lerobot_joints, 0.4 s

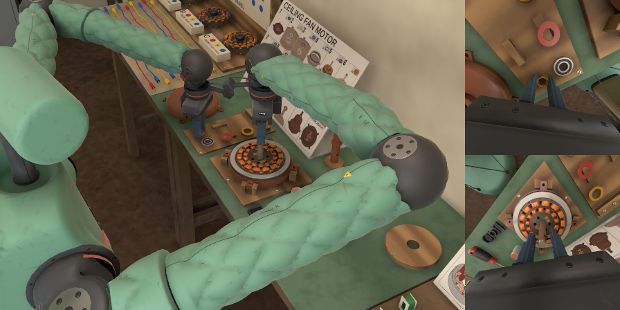R joints 113 15 -100 108 -70 79 -60, 612 155 123, -1 0 -100, 52 86 0, 30. L joints 120 75 -119 135 95 -85 11, 534 362 26, 0 0 -100, -72 -69 0, 22. Torso joints 444. Camera 59 -757 963, 35 68 -65, 89 -46 -1
{"right_j1.pos": 112.8, "right_j2.pos": 14.6, "right_j3.pos": -100.1, "right_j4.pos": 107.7, "right_j5.pos": -70.0, "right_j6.pos": 79.4, "right_j7.pos": -59.6, "right_grip.pos": 27, "left_j1.pos": 119.6, "left_j2.pos": 75.1, "left_j3.pos": -118.8, "left_j4.pos": 134.7, "left_j5.pos": 94.7, "left_j6.pos": -85.0, "left_j7.pos": 11.3, "left_grip.pos": 20, "t1.pos": 443.5}

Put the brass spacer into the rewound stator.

{"right_j1.pos": 115.5, "right_j2.pos": 18.1, "right_j3.pos": -98.7, "right_j4.pos": 109.2, "right_j5.pos": -67.1, "right_j6.pos": 81.6, "right_j7.pos": -61.2, "right_grip.pos": 27, "left_j1.pos": 122.7, "left_j2.pos": 67.9, "left_j3.pos": -116.2, "left_j4.pos": 132.9, "left_j5.pos": 101.3, "left_j6.pos": -85.5, "left_j7.pos": 8.2, "left_grip.pos": 16, "t1.pos": 443.7}
